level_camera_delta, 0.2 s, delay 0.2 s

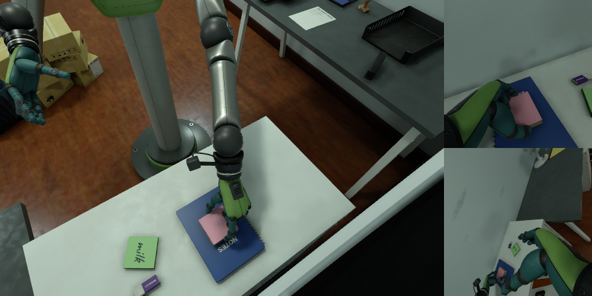R -379 425 419, 84 21 -50, -54 40 -74, 96, tips 15 -12 123, 21 106 124, 4 106 125, -13 107 122, -28 104 102. L -5 678 218, -35 91 -24, -55 1 84, 48, tips 16 -4 124, 15 -90 125, 6 -45 63, -10 -42 56, -22 -42 51. Camera 714, 1 83 56, 100 -1 0

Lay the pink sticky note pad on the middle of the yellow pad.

L500502500500500500502t500502500i500499500m500500500r500500500l500500500
